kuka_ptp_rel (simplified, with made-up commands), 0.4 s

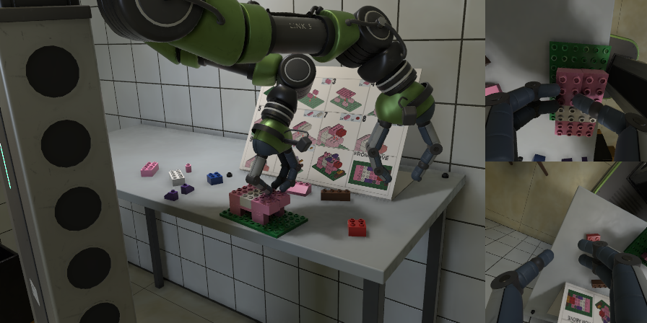R joints 6 -21 106 -30 -55 -130, 366 -297 873, 1 0 -100, -70 71 -1, 33, tips 0 -26 146, 12 24 147, -12 24 147. L joints -47 6 67 32 -98 51, 274 -71 795, -1 1 -100, -99 -12 1, 15, tips 0 16 129, 12 -15 131, -12 -15 130. Torso joints 786. Base. Camera -265 -711 1138, 56 77 -31, 80 -60 -6

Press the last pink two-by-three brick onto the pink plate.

R: PTP_REL {A1 0.05, A2 0.09, A3 -0.07, A4 0.06, A5 -0.02, A6 -0.09}
R: GRIP(33.1)
L: PTP_REL {A1 0.03, A2 1.22, A3 -4.03, A4 -0.16, A5 2.35, A6 -1.49}
L: GRIP(0.0)
L: SET_thumb({thumb_x 0.0, thumb_y -1.2, thumb_z -0.3})
L: SET_index({index_x 0.0, index_y 1.2, index_z -0.2})
L: SET_middle({middle_x 0.0, middle_y 1.7, middle_z 0.1})
